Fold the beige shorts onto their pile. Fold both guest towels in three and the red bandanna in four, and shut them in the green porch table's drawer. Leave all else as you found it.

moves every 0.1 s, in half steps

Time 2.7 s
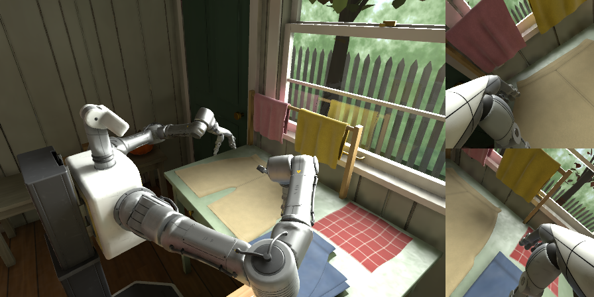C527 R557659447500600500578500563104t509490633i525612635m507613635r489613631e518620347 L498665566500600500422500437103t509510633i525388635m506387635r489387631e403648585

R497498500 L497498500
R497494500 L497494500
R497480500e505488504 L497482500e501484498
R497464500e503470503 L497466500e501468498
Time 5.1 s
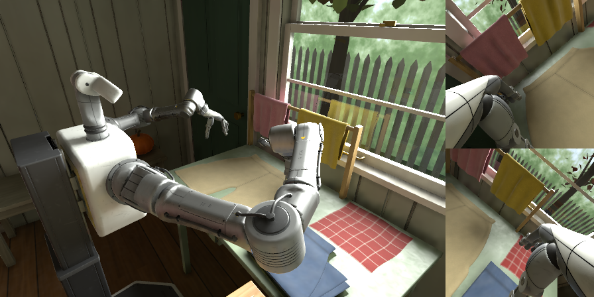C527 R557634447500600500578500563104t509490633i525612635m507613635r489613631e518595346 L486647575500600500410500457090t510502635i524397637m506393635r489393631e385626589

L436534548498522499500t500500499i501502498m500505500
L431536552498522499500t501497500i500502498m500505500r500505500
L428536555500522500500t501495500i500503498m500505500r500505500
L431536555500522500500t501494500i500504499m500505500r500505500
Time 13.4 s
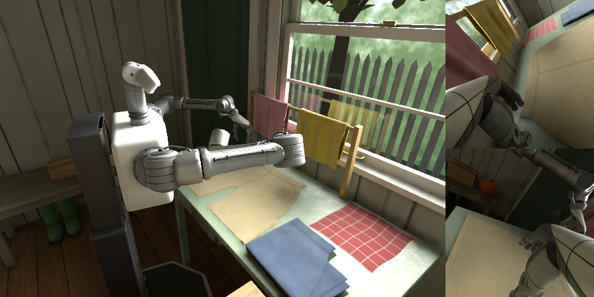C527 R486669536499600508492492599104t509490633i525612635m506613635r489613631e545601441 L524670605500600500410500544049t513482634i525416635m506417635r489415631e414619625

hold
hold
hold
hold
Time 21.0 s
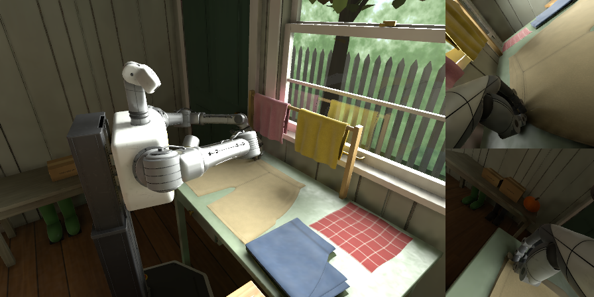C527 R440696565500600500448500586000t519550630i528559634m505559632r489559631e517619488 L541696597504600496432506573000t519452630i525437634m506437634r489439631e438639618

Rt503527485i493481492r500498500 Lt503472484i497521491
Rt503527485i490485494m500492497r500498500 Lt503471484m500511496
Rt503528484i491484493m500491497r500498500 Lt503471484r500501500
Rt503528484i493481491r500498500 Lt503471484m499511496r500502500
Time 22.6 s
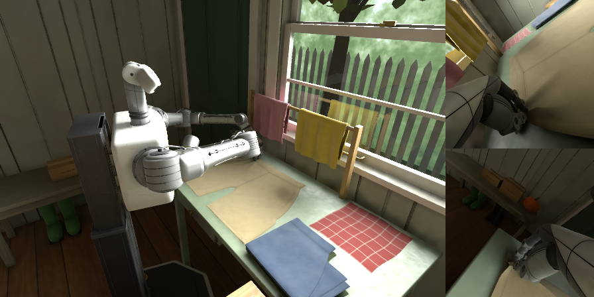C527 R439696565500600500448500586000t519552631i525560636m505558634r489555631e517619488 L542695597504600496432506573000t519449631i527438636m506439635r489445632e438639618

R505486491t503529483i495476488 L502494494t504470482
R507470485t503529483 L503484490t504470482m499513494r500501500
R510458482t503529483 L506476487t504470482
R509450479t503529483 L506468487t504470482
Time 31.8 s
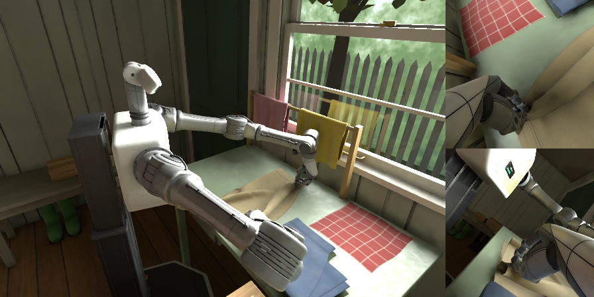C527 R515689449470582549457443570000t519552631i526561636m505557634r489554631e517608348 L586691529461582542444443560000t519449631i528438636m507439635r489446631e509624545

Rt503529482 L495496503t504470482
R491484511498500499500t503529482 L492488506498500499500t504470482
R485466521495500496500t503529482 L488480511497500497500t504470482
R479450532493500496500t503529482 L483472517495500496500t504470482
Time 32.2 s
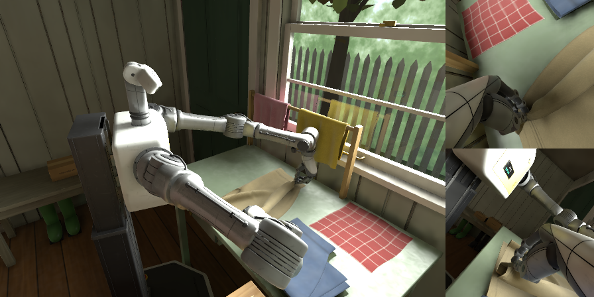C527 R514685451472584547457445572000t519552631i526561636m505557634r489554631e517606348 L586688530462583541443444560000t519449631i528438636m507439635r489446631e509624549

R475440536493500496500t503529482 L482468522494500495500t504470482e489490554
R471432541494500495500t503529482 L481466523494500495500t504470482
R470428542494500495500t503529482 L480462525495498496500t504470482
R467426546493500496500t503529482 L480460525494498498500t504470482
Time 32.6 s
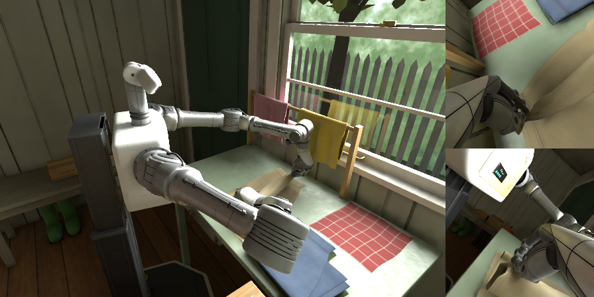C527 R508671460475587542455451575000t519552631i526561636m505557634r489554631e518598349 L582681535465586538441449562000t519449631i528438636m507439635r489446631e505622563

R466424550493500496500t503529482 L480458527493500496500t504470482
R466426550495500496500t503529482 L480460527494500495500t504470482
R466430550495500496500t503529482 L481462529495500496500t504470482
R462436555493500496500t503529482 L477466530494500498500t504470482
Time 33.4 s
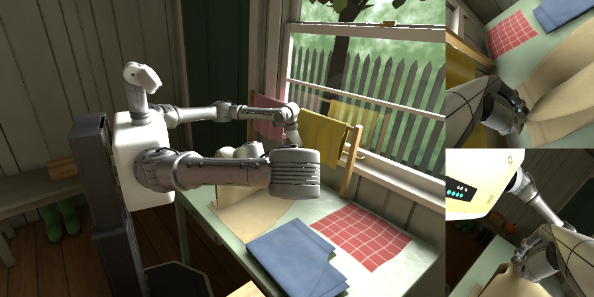C527 R492643485482593530452464580000t519552631i526561636m505557634r489554631e530575370 L573666548473591530437460567000t519449631i528438636m507440635r489446631e494619585

R451442571491500495500t503529482e527432598 L471468541494500495500t504470482
R452446567491500495500t503529482 L474470538492500494500t504470482
R456450562492500494500t503529482 L475472534491500495500t504470482
R462458552492500494500t503529482 L478476529493500496500t504470482
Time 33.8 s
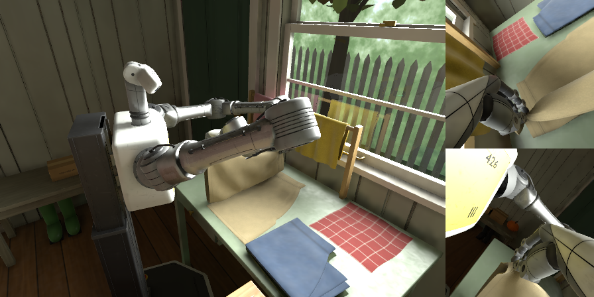C527 R483632498486596523450473582000t519552631i527561636m505557634r489554631e532558392 L568660556477594525436466569000t519449631i528438636m507440635r489446631e486618595

R470464542494500495500t503529482 L482480524494500495500t504470482
R482478524t503529482i494475488 L490488512t504470482
Rt503529482 L496496502t504470482
Rt503529483 Lt504470482
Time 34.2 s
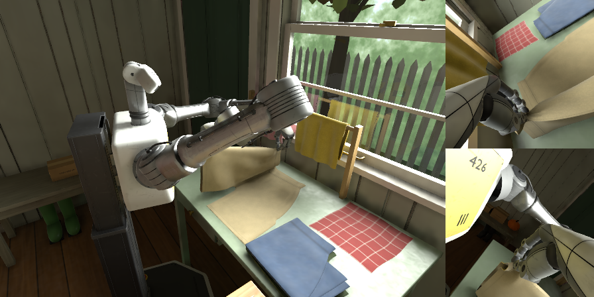C527 R480629503487597521450475583000t519552631i526561636m505557634r489554631e530549401 L567659559479595523435469570000t519449631i528439636m507440635r489446631e483618598

R499498494500500500500t503529483 Lt504470482
R497498497t503529482 Lt504470482
Rt503529482 Lt504470482
Rt503529482 Lt504470482
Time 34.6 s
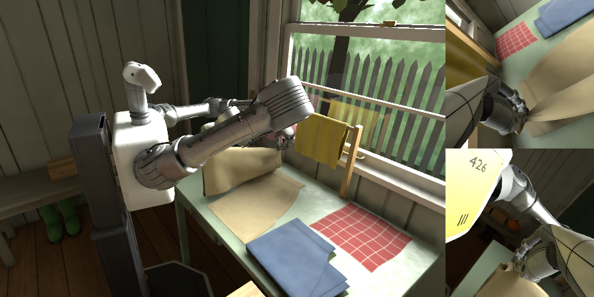C527 R480629503487597521450476583000t519552631i526561636m505557634r489554631e530549401 L567659558479595523435469569000t519449631i528439636m507440635r489446631e483618598

Rt503529482 Lt504470482
R500498497t503529482 L500498497t504470482
R500498497t503529482 L503498497t504470482
Rt503529482 Lt504470482
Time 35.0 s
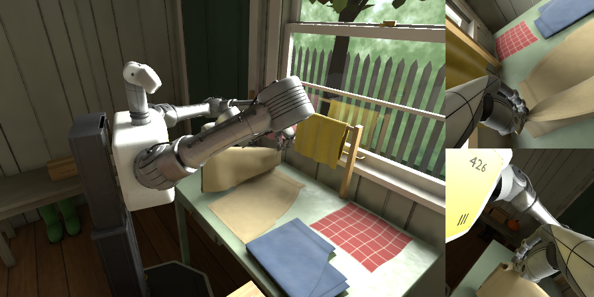C527 R480629503487597521450476583000t519552631i526561636m505557634r489554631e530549400 L567659558479595523435469569000t519449631i528439636m507440635r489446631e483618598

Rt503529482 Lt504470482
Rt503529482 Lt504470482
Rt503529482 Lt504470482
Rt503529482 Lt504470482
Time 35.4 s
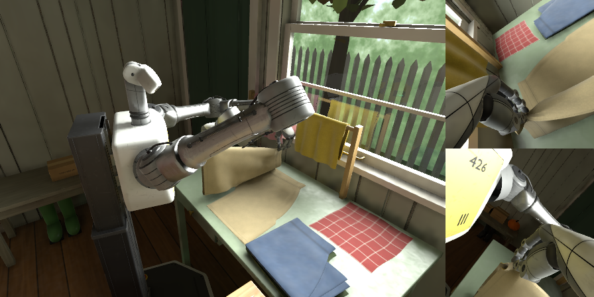C527 R480629503487597521450476583000t519552631i526561636m505557634r489554631e530549400 L567659558479595523435469569000t519449631i528439636m507440635r489446631e484618598

Rt503529482 Lt504470482
Rt503529482 Lt504470482
Rt503529482 Lt504470482
Rt503529482 Lt504470482
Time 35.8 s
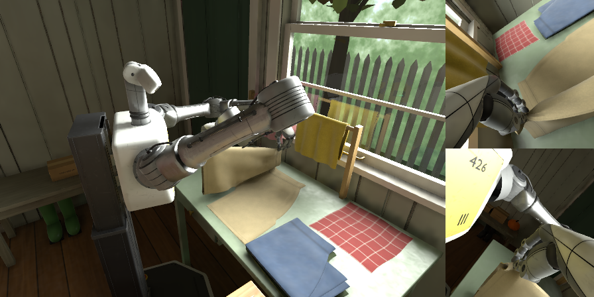C527 R480629503487597521450476583000t519552631i526561636m505557634r489554631e530549400 L567659558479595523435469569000t519449631i528439636m507440635r489446631e484618598

Rt503529482 Lt504470482
Rt503529482 Lt504470482
Rt503529482 Lt504470482
Rt503529482 Lt504470482
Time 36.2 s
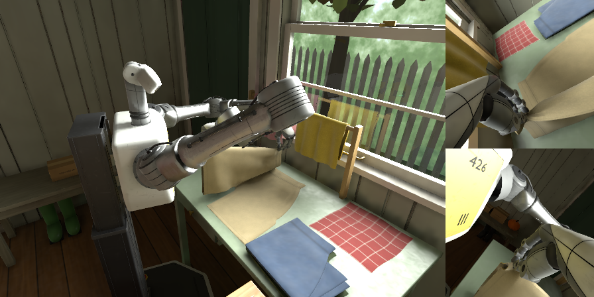C527 R480629503487597521450476583000t519552631i526561636m505557634r489554631e530549400 L567659558479595523435469569000t519449631i528439636m507440635r489446631e484618598

Rt503529482 Lt504470482
Rt503529482 Lt504470482
Rt503529482 Lt504470482
Rt503529482 Lt504470482
Rt503529482 Lt504470482
Rt503529482 Lt504470482
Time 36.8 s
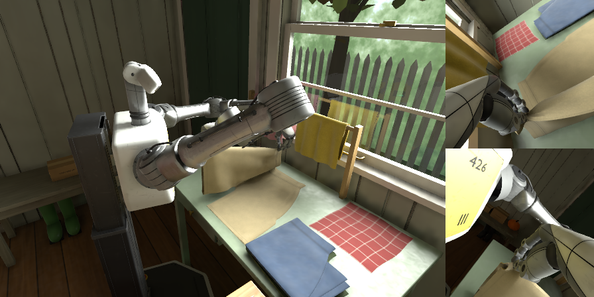C527 R480629503487597521450476583000t519552631i526561636m505557634r489554631e530549400 L567659558479595523435469569000t519449631i528439636m507440635r489446631e484618598

R506502487503500500500t503529482 L502498491t504470482
R518508466504500501500t503529482 L509502479503500503500t504470482
R532512443507500504500t503529482 L518506466506500505500t504470482e535490464
R543516429509500505500t503529482 L525510458508500506500t504470482
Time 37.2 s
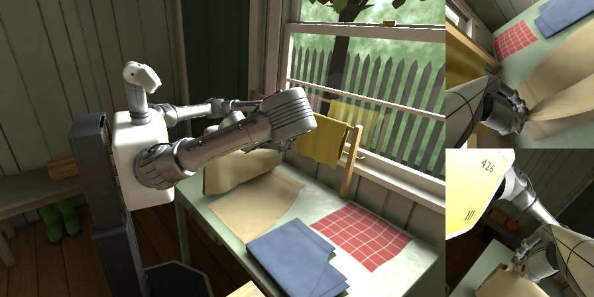C527 R484630497486596524450472582000t519552631i526561636m505557634r489554631e530555390 L569660555477594525436466569000t519449631i528438636m507440635r489446631e487617594

R543524427509500505500t503529482 L526510456509500505500t504470482
R538530433508500506500t503529482 L521514463509500505500t504470482
R536534439508500506500t503529482 L517518470506500505500t504470482
R536540441509500505500t503529482 L516522472506500505500t504470482
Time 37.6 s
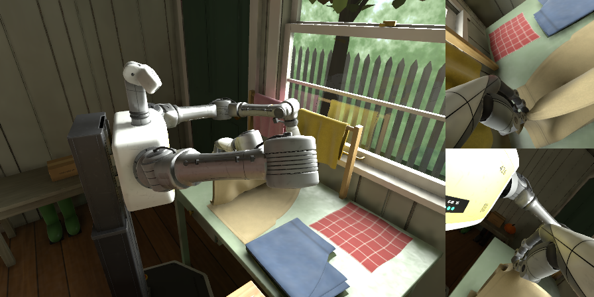C527 R493637482482593531452464580000t519552631i526561636m505557634r489554631e526570368 L575663547472591530438459566000t519449631i528438636m507440635r489446631e495616584

R537542443509500505500t503529482 L516524472506500505500t504470482
R537544443508500506500t503529482 L516524472507500504500t504470482
R535550443508500506500t503529482 L515526473507500504500t504470482
R532556446509500505500t503529482 L515528473506500505500t504470482
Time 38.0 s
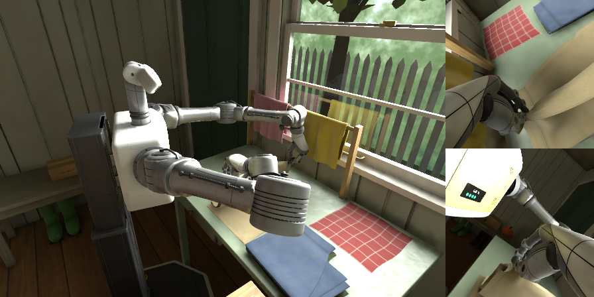C527 R501647470477590538454456577000t519552631i526561636m505557634r489554631e519583353 L579669541468588534439453564000t519449631i528438636m507440635r489446631e500618575

R531562450507500504500t503529482 L516532474506500505500t504470482
R531568450506498505500t503529482 L515536476508500506500t504470482
R530570452506498505500t503529482 L514536477508500506500t504470482
R527570455506500505500t503529482 L512536476507500504500t504470482
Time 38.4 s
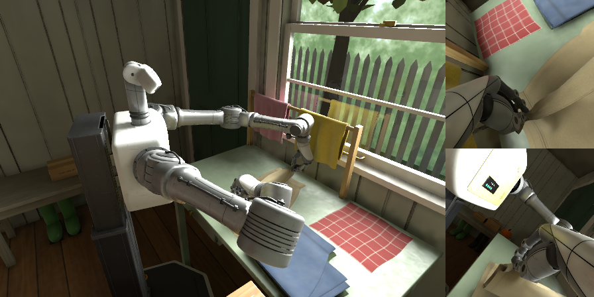C527 R509661459474586544455449573000t519552631i526561636m505557634r489554631e514593347 L582677535463584539442446561000t519449631i528438636m507440635r489446631e506619563

R525572461505500504500t503529482 L511534478506502502500t504470482
R518574469506500502500t503529482 L510536482506502502500t504470482
R515574473504500501500t503529482 L507538485505500504500t504470482
R513574475503500503500t503529482 L506540487505500504500t504470482
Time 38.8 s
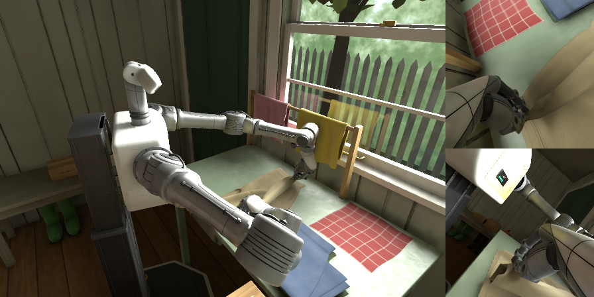C527 R514677451471583548457444571000t519552631i526561636m505557634r489554631e515602346 L585685531460581542444442559000t519449631i528438636m507440635r489446631e509622550

R514570477503500503500t503529482 L507538488505500504500t504470482
R511560481503500503500t503529482 L506532490506500502500t504470482
R506540487503500503500t503529482 L498518493t504470482
R501518496t503529482 L493506499503502500500t504470482e504496439
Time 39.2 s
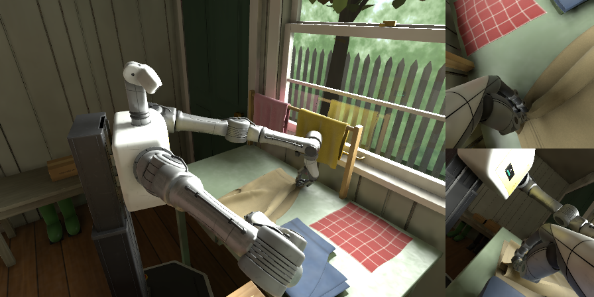C527 R516690447469581550458441569000t519552631i526561636m505557634r489554631e516611347 L587692529458579544446439557000t519449631i528439636m507440635r489446631e511623534

Rt503529482e506498505 Lt504470482
Rt503529482 L492494501t504470482
R497498500t503529482 Lt504470482
Rt503529482 Lt504470482
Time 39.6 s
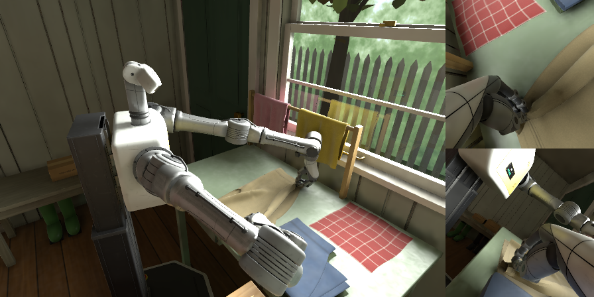C527 R516691447469581550458441569000t519552631i526561636m505557634r489554631e517610348 L587692529458579545446438557000t519449631i528439636m507440635r489446631e511622529

Rt503529482 Lt504470482
Rt503529482 Lt504470482
Rt503529482 Lt504470482
R496498502t503529482 Lt504470482
Rt503529482 Lt504470482
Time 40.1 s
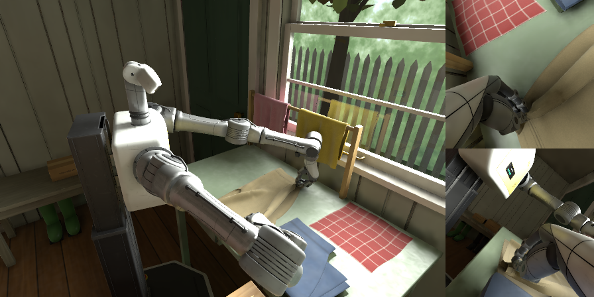C527 R516691447469581550458441569000t519552631i526561636m505557634r489554631e517610348 L587692529458579545446438557000t519449631i528439636m507440635r489446631e511622529

Rt503529482 Lt504470482
Rt503529482 Lt504470482
Rt503529482 Lt504470482
Rt503529483 Lt504470483
Rt502522488i496480491m501493496r499501500 L493494502498500499500t502477488i494519491m499510495r500499500e501498506
R497496503t500505498i498490496m501498499r499503500 L492494501t500494498i495510497m500505498r500496500e501496524
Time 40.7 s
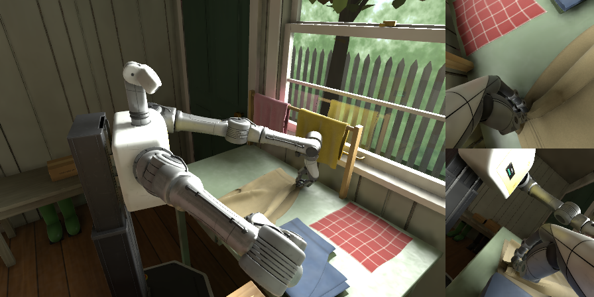C527 R516691447469581550458441569000t519552631i527561636m506557634r489556631e517610348 L588692529458579545446439557000t519449631i528438636m506440635r489445631e511621530

R497494503t498488503i498501499m501506501r500509500 L489494504t498512502i497499499m500497499r500491500
R497494500t498489503i498498499m501503501r500504500 L489494504498500499500t498511503i497502499m501500500r500495500
R497494500t497485503i498501499m501506501r500505500 L490492502t497514503i499499499m500496500r500494500
R497494500t499493501i500501500m500502500r500502500 L492492501498500499500m500498500r500497500
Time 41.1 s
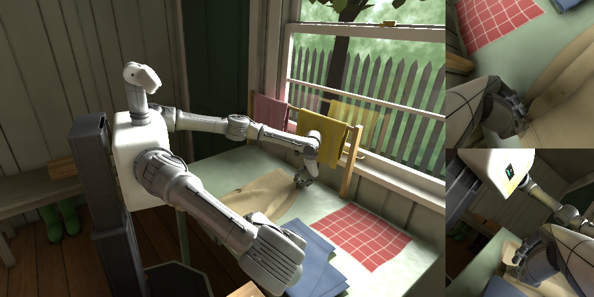C527 R516690447469581550458441569008t516538634i525562635m507563635r488562631e516610347 L587691529459580545445439558009t516463635i525438635m507437635r489437631e511621537

R499494502t499494500i500505500m500504500r500505500 L492490501t499506500i500495500m500495500r500495500
R499494502t500499500i500502500m500501500r500502500 L493490502497500497500t500499499i500499500m500499500r500499500
R499492502t500497500i500505500m500504500r500504500 L493490502t500501499i500497500m500497500r500497500
R497492500t500499500i500502500m500502500r500502500 L492490501
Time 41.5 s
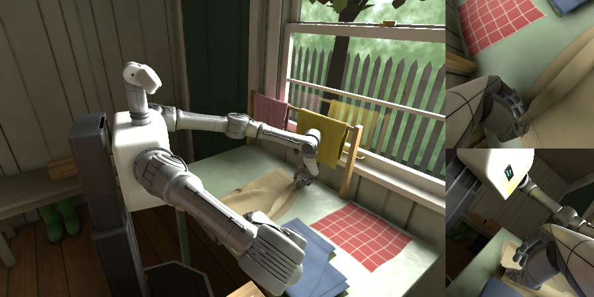C527 R516689447469581550458441569015t516535634i525566635m507566635r488567631e516609347 L587690529460581544445441559015t516465634i525434635m507434635r489433631e511621542

R500486497495500496500t499496500i500505500m500505500r500505500 L494484498494500495500t499505500i500495500m500495500r500495500
R504480495492500494500t500499500i500501500m500501500r500501500 L494476492489500491500t500502500i500498500m500498500r500498500
R506474492490500494500t499496500i500504500m500504500r500504500 L495472491486498488500t499504500i500496500m500496500r500496500
R506472490490500494500t500499500i500501500m500501500r500501500 L495470488486498488500t500502500i500498500m500498500r500498500
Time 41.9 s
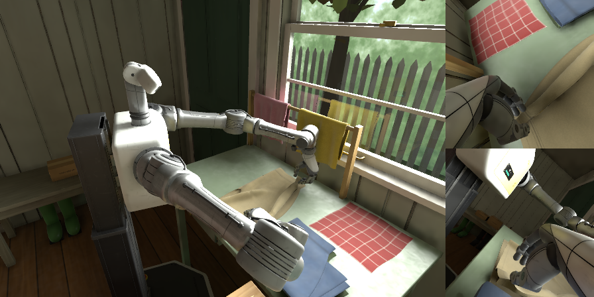C527 R518685445473585545456447572022t515531634i525570635m507570635r488570631e515605346 L587685527465586537441449562023t515469634i525430635m507429635r489429631e509620552

R509472486490500494500t499496500i500504500m500504500r500504500 L495466488486500488500t499505500i500495500m500495500r500495500
R512470486490502494500t500499500i500501500m500501500r500501500 L493466489486500488500t500501500i500498500m500498500r500498500
R517466488487506494500t499496500i500504500m500504500r500504500 L481466497486496486500t499504500i500496500m500496500r500496500
R524464494485510493500t500499500i500501500m500501500r500501500 L464466506484490484500t500502500i500498500m500499500r500499500
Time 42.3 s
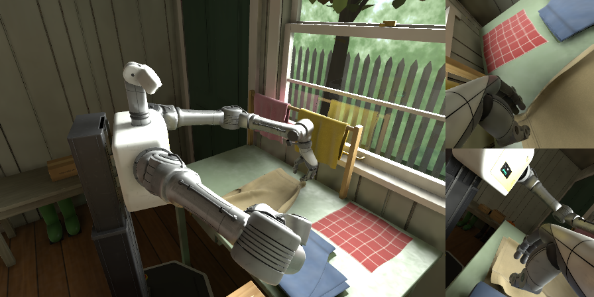C527 R521680442477589539456454577027t515529634i525572635m507572635r488573631e512597344 L586679524473591530436460566030t515472634i525426635m507426635r489425631e505619564

R531462497484514492500t499496500i500504500m500504500r500504500 L450462516483488483500t499505500i500495500m500496500r500496500
R534460497484514492500t500499500i500501500m500501500r500501500 L442460519483488483500t500502500i500499500m500499500r500498500e445506597
R537460497482516493500t499496500i500504500m500504500r500504500 L439462520484488484500t499504500i500496500m500496500r500496500e445500587
R535464498482516493500t500499500i500501500m500501500r500501500 L439464520483488486500t500501500i500499500m500498500r500498500e443508578
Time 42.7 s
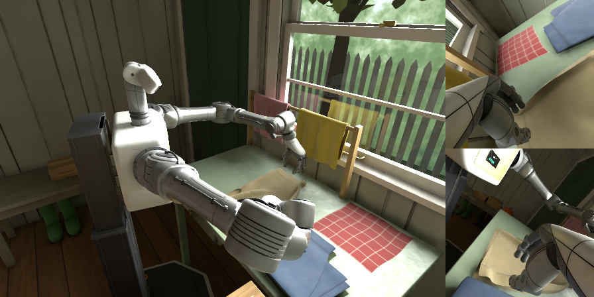C527 R529672441486594530462467587033t515526634i525575635m507576635r488576631e509589343 L575671527484597517426477563037t514476634i525423635m507423635r489422632e493620586

R531470497484514492500t499496500i500504500m500504500r500504500 L446470518483488486500t499504500i500495500m500495500r500496500
R524474499484514492500t499494500i500506500m500506500r500506500 L457478517483490486500t499507500i500493500m500493500r500493500
R514484502490510494500t498491500i500509500m500509500r500509500 L474486509489494491500t498509500i500491500m500491500r500491500
Rt498490499i500509500m500509500r500509500 Lt499507500
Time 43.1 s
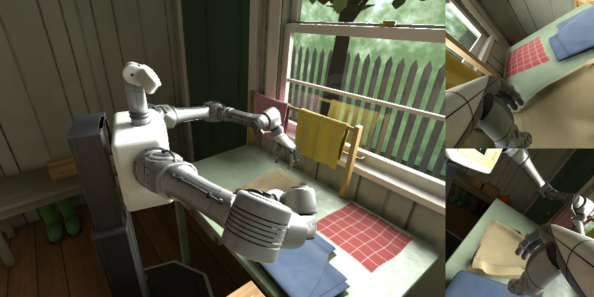C527 R535667440494598520470479593047t513520634i525583635m507583635r488583632e508584343 L567666529493600506420491560052t513483634i525415635m507415635r489414632e482623598

R498498499
hold
Rt500499500
hold
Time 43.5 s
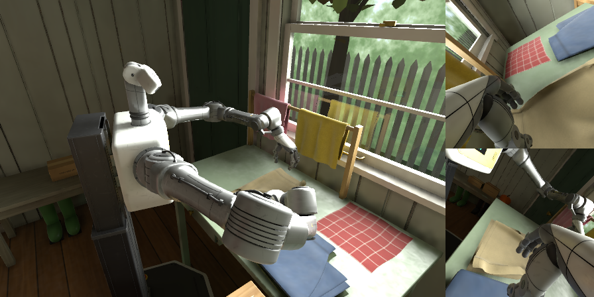C527 R535667440494598520470479593060t512513634i525588635m507588635r488589632e508584343 L567666529493600506420491560059t512487634i525412635m507411635r489411632e482623598

L496498505
R496498505 L496498505
hold
R496498502 L496498502
hold
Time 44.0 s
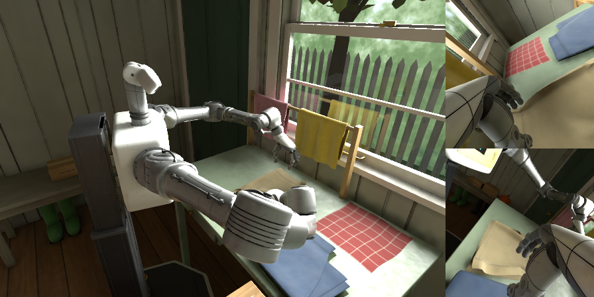C527 R535667440494598520470479593060t512513634i525588635m507588635r488589632e508584343 L567666530493600506420491560059t512487634i525412635m507411635r489411632e482623598

R497498500
R499498502
R504496511500502500500
R511494527503508500500e518498513
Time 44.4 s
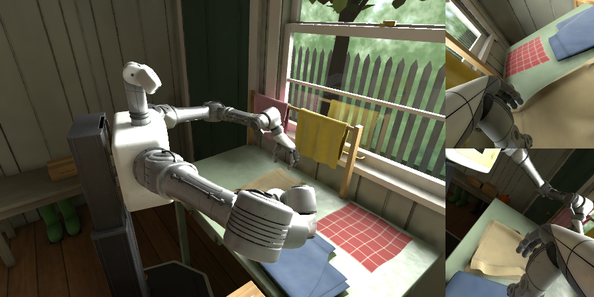C527 R536666442494598521471478593060t512513634i525588635m507588635r488589632e509584344 L566666530493600506420491560059t512487634i525412635m507411635r489411632e482623598

R520492548507516498500e526502519
R529490568510524498500e534508525
R539488582511532496500e538512529
R547486591511540499500e545518537
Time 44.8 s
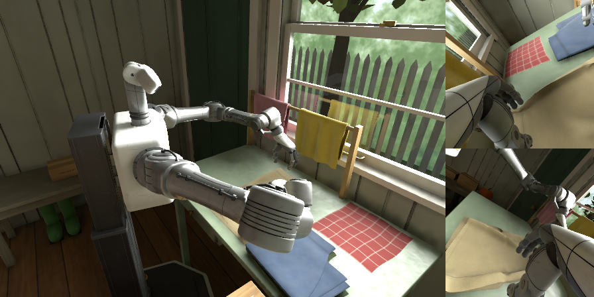C527 R544665457499596528490472596060t512513634i525588635m507588635r488589632e515585349 L567666530493600506420491560059t512487634i525412635m507411635r489411632e482623598

R548488595510546501500e549522544
R548494592509550502500e549528544
R543500586506552505500e550532549
R537510575501554508500e550534555
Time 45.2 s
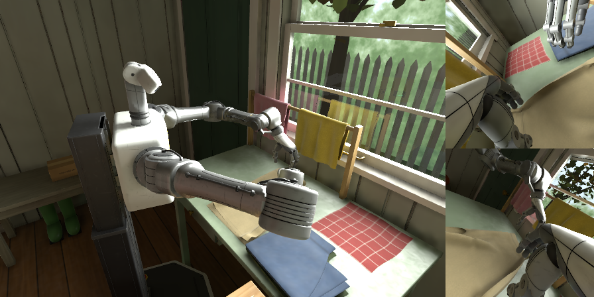C527 R554664476505595531526469592060t512513634i525588635m507588635r488589632e525589359 L567666530493600506420491560059t512487634i525412635m507411635r489411632e482623598

R527520561494554510500e548536555
R516528547488552511500e544540557
R504534532484548510500e541534557
R495536519481544510500e536532554
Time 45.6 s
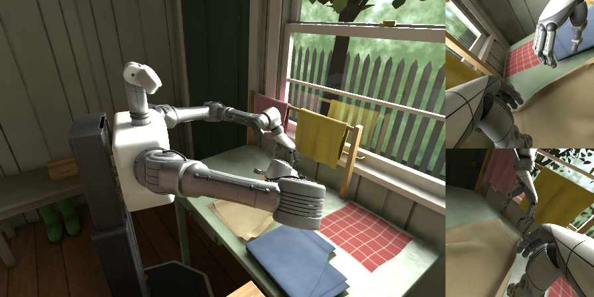C527 R558670484506598521556480580060t512513634i525588635m507588635r488589632e535595371 L566666530493600506420491560059t512487634i525412635m507411635r489411632e482623598

R487536510480538509500e531530550
R480532502481530507500e524526546
R480526499482522506500e519520539
R483518496485516503500e515514528
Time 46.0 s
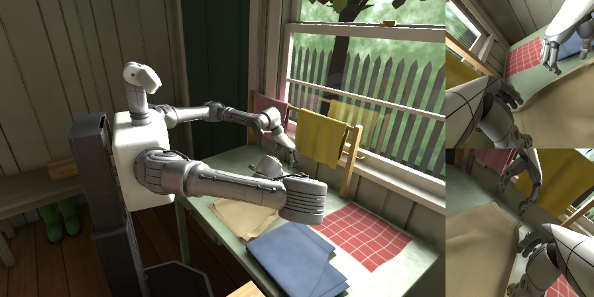C527 R554678485502600505575495566060t512513634i525588635m507588635r488589632e540600380 L566666530493600506420491560059t512487634i525412635m507411635r489411632e482623598

R485510496489510501500e509512523
R491504498e505504512
R497500500497502500500e505498507
R500498500
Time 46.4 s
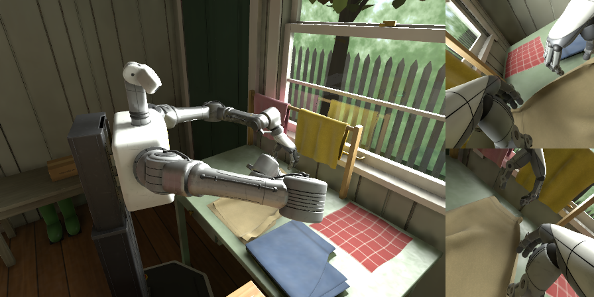C527 R553679484501600501578498563060t512513634i525588635m507588635r488589632e541601382 L566666530493600506420491560059t512487634i525412635m507411635r489411632e482623598

R497498500500500500500
hold
R498500499 L488502498500490497500
Rt500501500 L476506498498478496500t500499500i500501500m500501500r500501500
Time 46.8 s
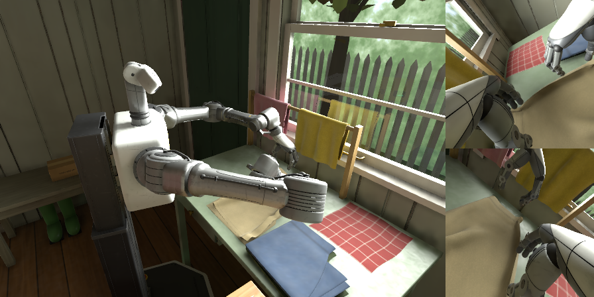C527 R553679484501600501578498563060t512513634i525588635m507588635r488589632e541602382 L565667530494600505417492556059t512487634i525412635m507411635r489411632e481624598

R497502500 L460512498498470496500t500499500i500500501m499500500r500500499
R496502502 L450514497500466497500t500501500i500500501r500500499
R499504502 L443518494500466497500t500501500i500499500r500499500
R499504502 L438520493498468496500i500500499r500500501
